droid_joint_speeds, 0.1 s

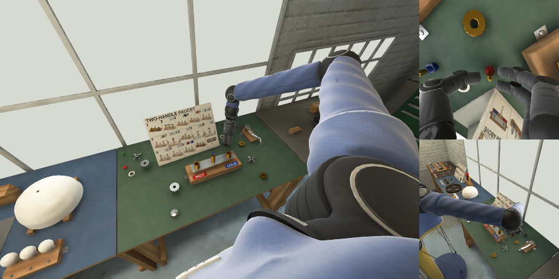R joints 92 66 -121 96 -61 -2 -10, 673 -585 37, 0 0 -100, -63 78 0, 29, tips 0 -27 158, 15 25 160, -15 25 160. Torso joints 859. Base. Camera 122 -56 826, 58 -40 -71, -57 -82 0

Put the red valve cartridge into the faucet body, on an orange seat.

[0.04, -0.07, -0.23, -0.04, 0.20, 0.02, 0.03, 0.81, 0.000, 0.000, 0.000, 0.000, 0.000, 0.000, 0.000, 0.000, 0.000, 0.005, 0.000, 0.000, 0.00]
